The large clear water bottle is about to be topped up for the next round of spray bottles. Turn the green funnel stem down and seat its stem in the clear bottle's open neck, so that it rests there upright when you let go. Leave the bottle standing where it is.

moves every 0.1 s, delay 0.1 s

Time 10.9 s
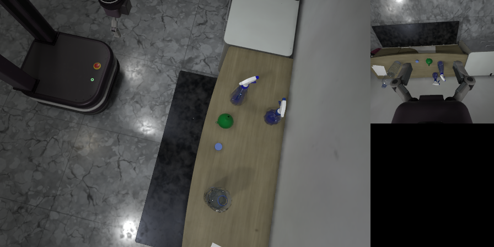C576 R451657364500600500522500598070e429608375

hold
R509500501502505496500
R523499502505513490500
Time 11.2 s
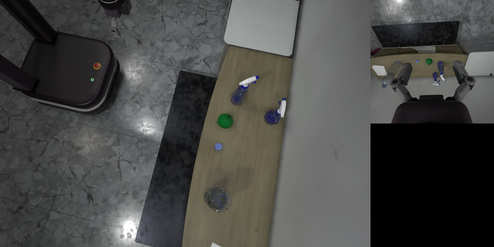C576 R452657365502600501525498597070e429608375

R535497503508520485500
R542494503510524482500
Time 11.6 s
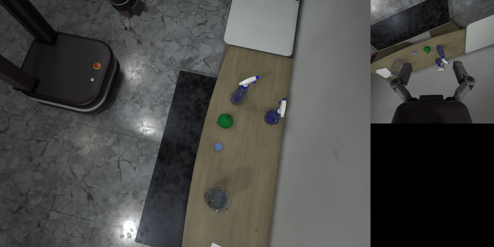C576 R469654366528595510553476581070e433608372

R540486500517526483500
R539483498518526484500
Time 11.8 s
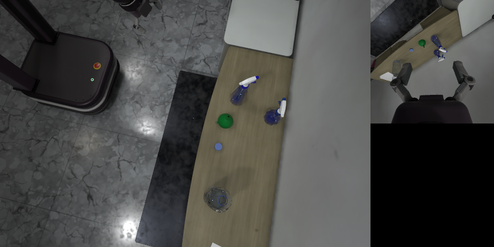C576 R478652366542590515563459566070e435608370

R537481496519526484500
R535480495520526485500
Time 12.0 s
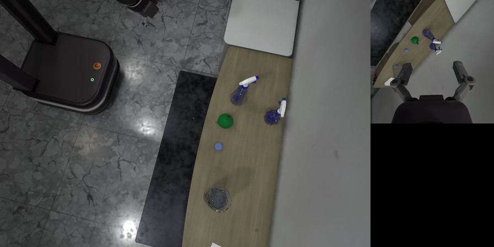C576 R486648365555582517569444546070e437608368

R533479493521525486500
R531477492522524486500
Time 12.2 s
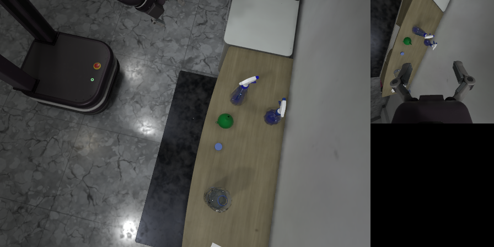C576 R493644364566573518569432523070e439608367

R529476490523523486500
R527476488524522487500
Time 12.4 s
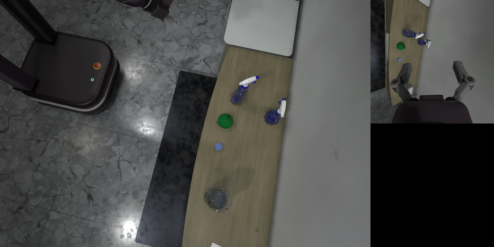C576 R500639362576563517564423498070e441608365

R525476486525522487500
R523476484526521488500
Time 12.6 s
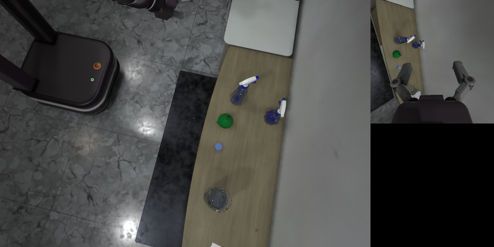C576 R505634359584553515555421474070e443608364

R521476483527520488500
R519476481527520488500
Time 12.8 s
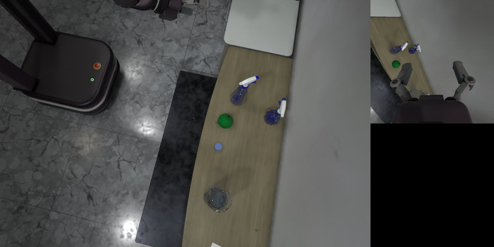C576 R509630357588545513546423456070e444608363

R517477480527519488500
R515478479528518488500
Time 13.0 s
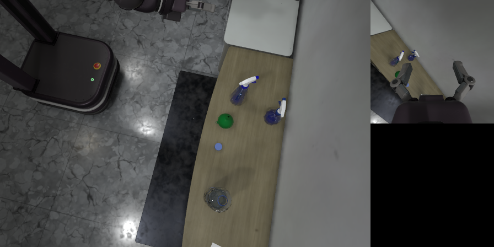C576 R514624351594533506528434431070e446608360

R513479477528517487500
R511480476528517487500
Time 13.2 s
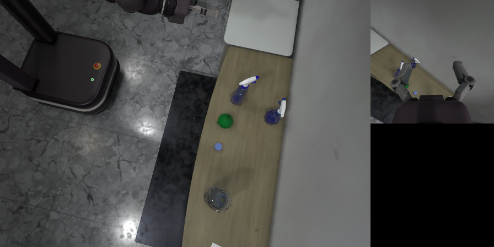C576 R517620347597524500513448415070e448608359

R509482475528516488500
R508484475528515488500
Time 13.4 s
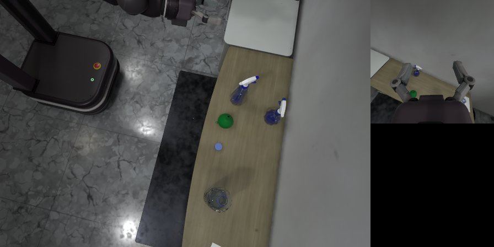C576 R519617343598518494501462407070e449608358

R506486477525513489500
R504489481520511490500
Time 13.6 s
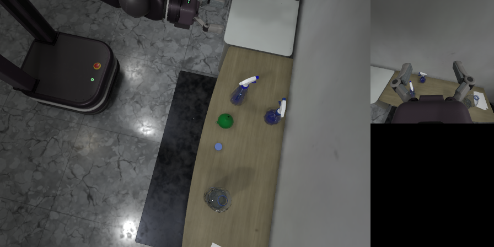C576 R521613336598510485487487402070e451608356

R502493488513507494500
hold
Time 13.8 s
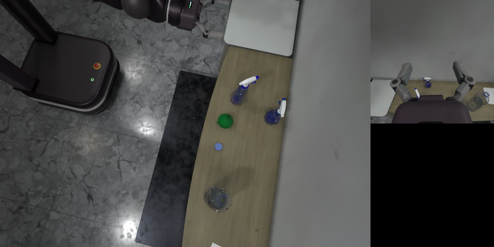C576 R521612334598508481481497402070e452608355

R500499499501501499500
hold
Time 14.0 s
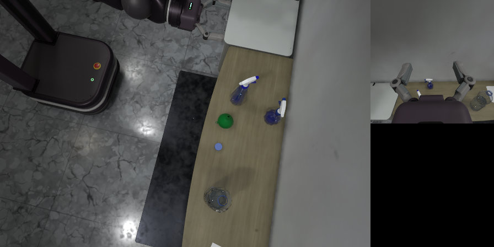C576 R521611333598507480480500402070e452608355

hold
R500501501
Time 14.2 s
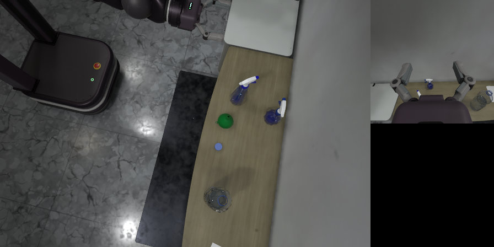C576 R521611333598507480480500402070e452608355

R500503500
R500507500e500506499
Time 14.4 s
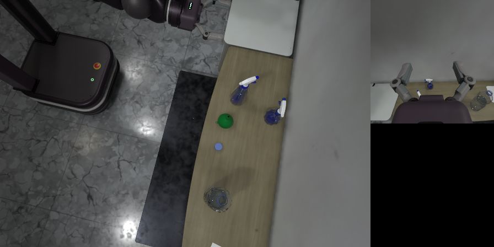C576 R521612333598507480480500402070e452609355

R500510500e500510499
R500513500e500513500
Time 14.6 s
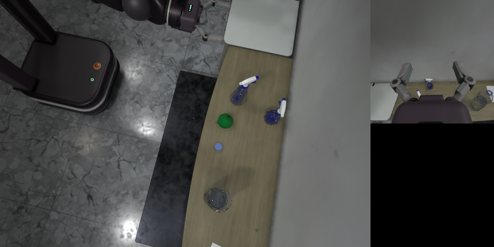C576 R521614333598507480480500402070e452611355

R500516500e500516500
R500520500e500519499
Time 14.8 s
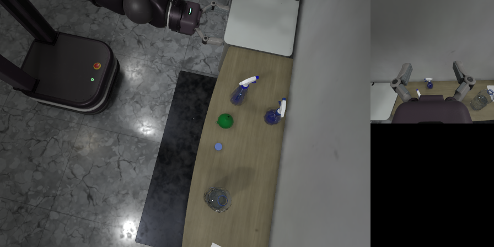C576 R521617333598507480480500402070e452614355

R500523500e500521499
R500525500e500522499
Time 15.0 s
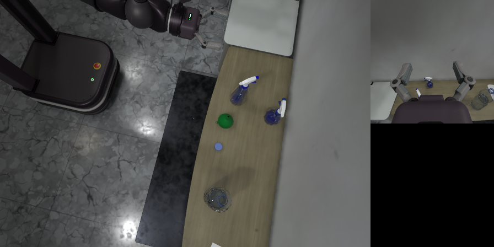C576 R521622333598507480480500402070e452619355

R500528500e500522499
R500528500e500522499
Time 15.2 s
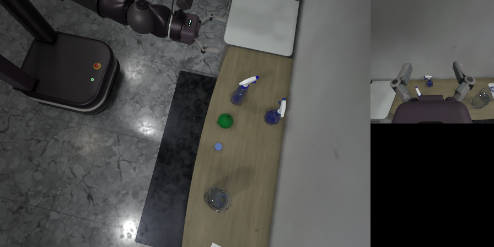C576 R521628333598508480480500402070e452624355

R500526500e500522500
R500526500e500522500
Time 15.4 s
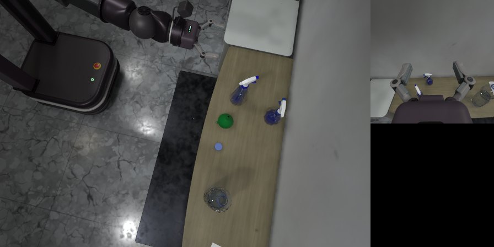C576 R521633333598509480480500402070e452629355

R500525500e500522500
R501525500e500522500
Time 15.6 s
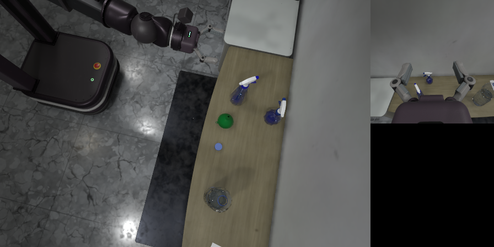C576 R521638333598509480480500402070e452634355

R500525500e500522500
R500525500e500522500
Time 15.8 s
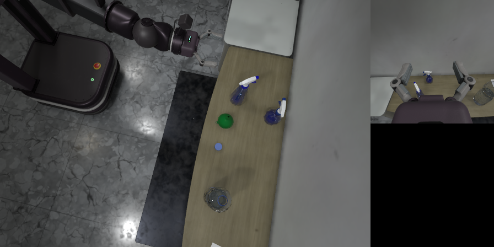C576 R521643333598509480480500402070e452639355

R500525500e500522500
R500525500e500522499
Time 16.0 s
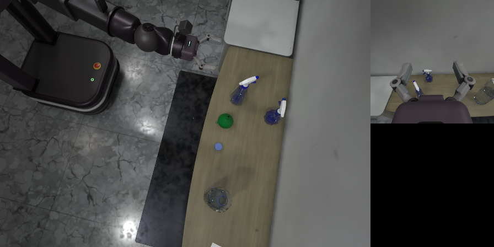C576 R521648333598509480480500402070e452644355

R500526500e500522500
R500526500e500522499
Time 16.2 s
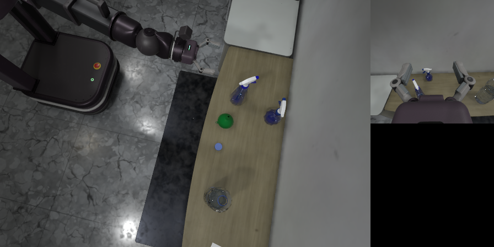C576 R521653333598509480480500402070e452649355

R500524500e500522500
R500524500e500522500
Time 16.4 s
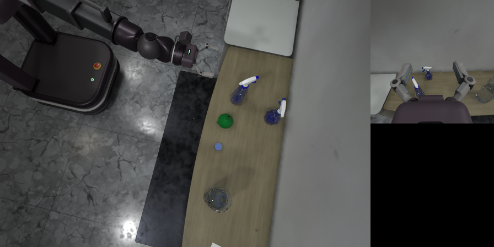C576 R521657333598509480480500402070e452651355

R500525500e500522500
R500526500e500522500
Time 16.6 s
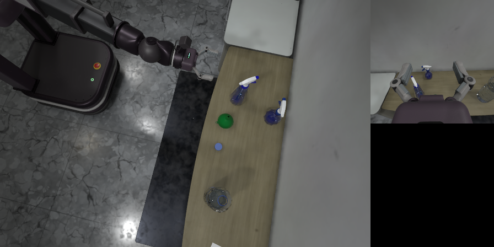C576 R521663333598509480480500402070e452659355

R500526500e500522499
R500524500e500522500
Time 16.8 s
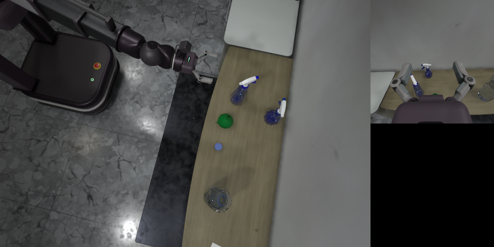C576 R521667333598509480480500402070e452661355

R500524500e500522500
R500525500e500522500
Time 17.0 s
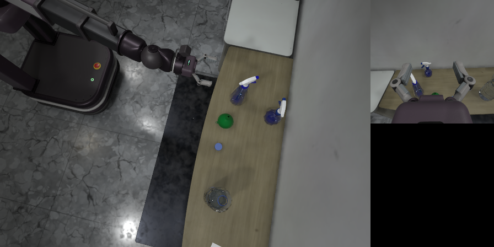C576 R521673333598508480480500402070e452669355

R500526500e500522499
R500526500e500522499
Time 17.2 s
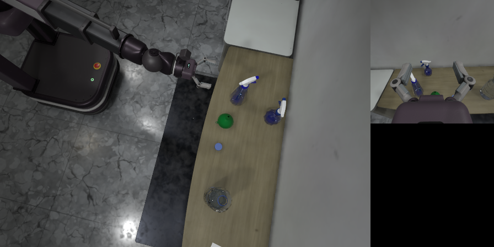C576 R521677333598509480480500402070e452671355

R500525500e500522500
R500525500e500522500
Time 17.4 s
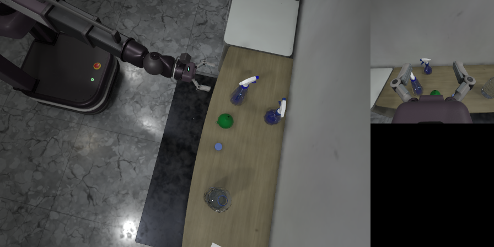C576 R521683333598509480480500402070e452679355

R500525500e500522500
R500525500e500522500
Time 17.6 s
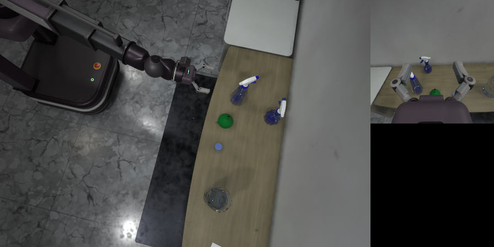C576 R521688333598509480480500402070e452684355

R500525500e500522499
R500525500e500522499
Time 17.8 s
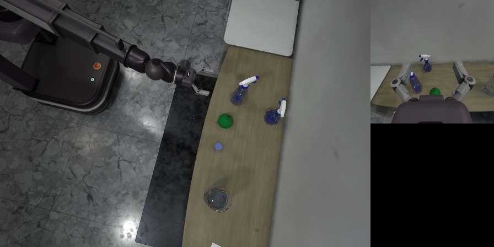C576 R521693333598509480480500402070e452689355

R500525500e500522499
R500525500e500522500
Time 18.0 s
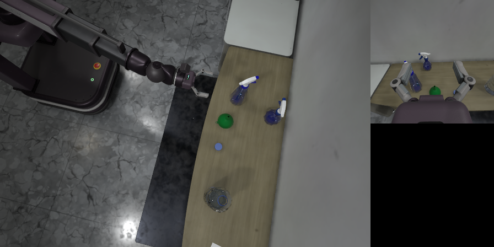C576 R521698333598509480480500402070e452694355

R500524500e500522500
R500523500e500522500
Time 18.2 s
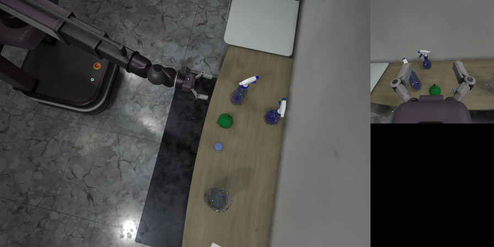C576 R521703333598508480480500402070e452699355

R500520500e500522500
R500516500e500518500
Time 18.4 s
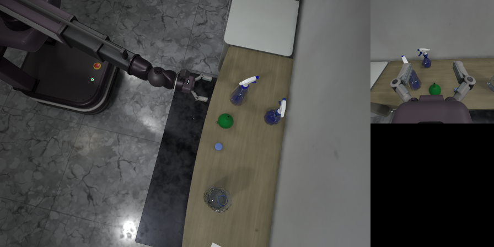C576 R521708333598507480480500402070e452704355

R500511500e500512499
R500507500e500507499
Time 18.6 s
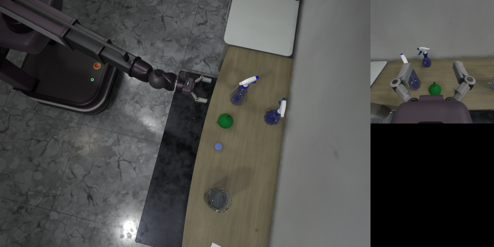C576 R521710333598507480480500402070e452707355

R500504500e500504499
hold
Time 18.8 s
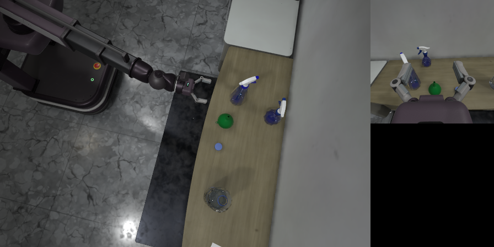C576 R521711333598507480480500402070e452708355

hold
hold
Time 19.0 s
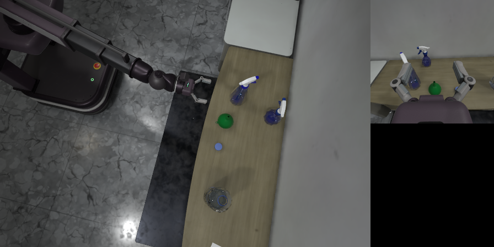C576 R521711333598507480480500402070e452708355

R501502500
R501506500e500505500
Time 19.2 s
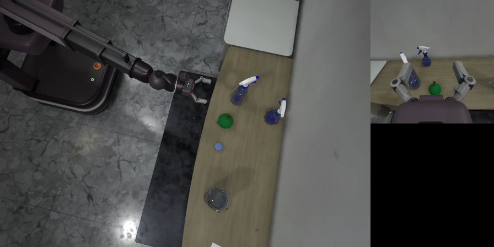C576 R521711333598507480480500402070e452708355

R500510500e500510500
R499514500e499514500
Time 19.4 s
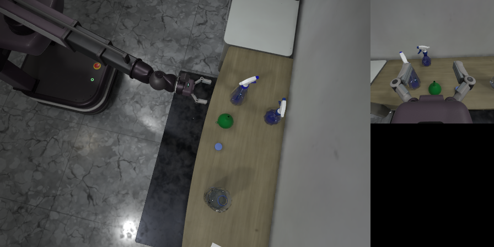C576 R521714333598507480480500402070e452710355

R500518500e500518499
R500522500e500520499
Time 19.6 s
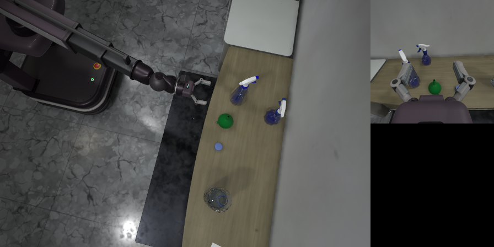C576 R521717333598507480480500402070e452714355

R500526500e500522500
R500529500e500522499
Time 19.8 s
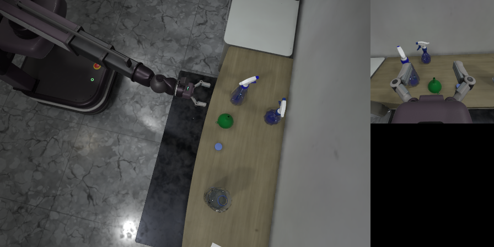C576 R521721333598507480480500402070e452717355

R500528500e501522499
R500525500e500522500
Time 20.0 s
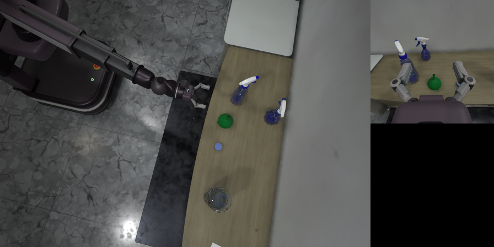C576 R521727333598509480480500402070e452722355

R500525500e500522500
R500525500e500522500
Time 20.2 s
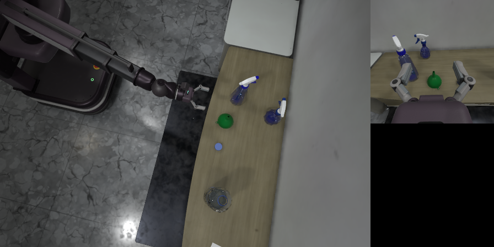C576 R521733333598509480480500402070e452729355

R500525500e500522500
R500525500e500522500
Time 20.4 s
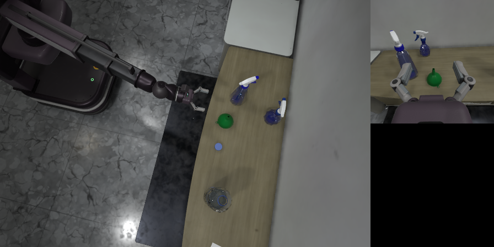C576 R521737333598509480480500402070e452732355

R500525500e500522500
R500525500e500522500
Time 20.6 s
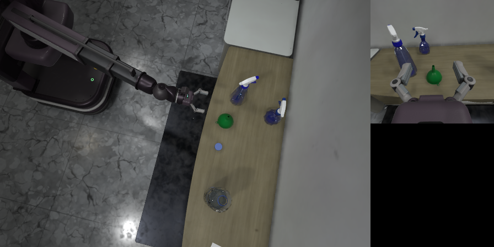C576 R521743333598509480480500402070e452739355

R500525500e500522500
R500525500e500522500
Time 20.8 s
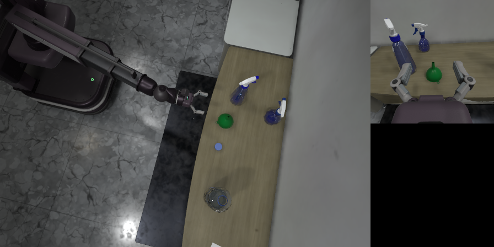C576 R521748333598509480480500402070e452744355

R500526500e500522499
R500526500e500522499
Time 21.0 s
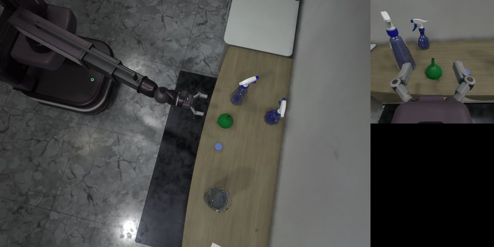C576 R521753333598509480480500402070e452749355

R500525500e500522500
R500525500e500522500
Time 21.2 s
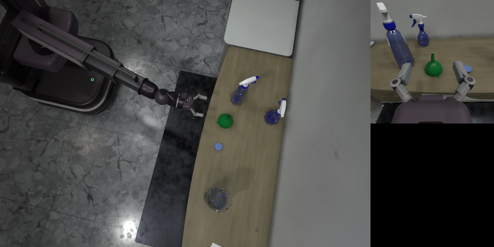C576 R521758333598509480480500402070e452754355

R500525500e500522500
R500524500e500522500
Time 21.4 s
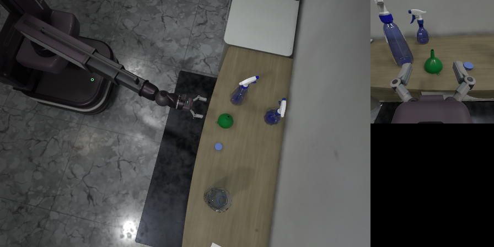C576 R521763333598509480480500402070e452759355

R500524500e500522499
R500525500e500522499
